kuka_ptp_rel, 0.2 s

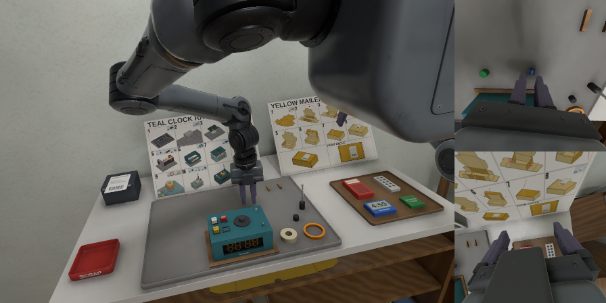R joints 8 -1 4 110 -3 -93 -1, 537 -260 214, 42 0 -91, 0 -100 0, 94. L joints 65 36 -101 96 -66 -22 -42, 401 175 63, -1 0 -100, -16 -99 0, 20. Torso joints 680. Base. Camera -278 320 557, 90 -12 -42, -18 -98 -10

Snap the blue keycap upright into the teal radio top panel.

R: PTP_REL {A1 0.08, A2 0.01, A3 0.04, A4 -0.05, A5 -0.01, A6 0.00, A7 -0.03}
L: PTP_REL {A1 -1.36, A2 -1.46, A3 0.27, A4 -3.05, A5 1.25, A6 -0.08, A7 1.90}
L: GRIP(26.9)
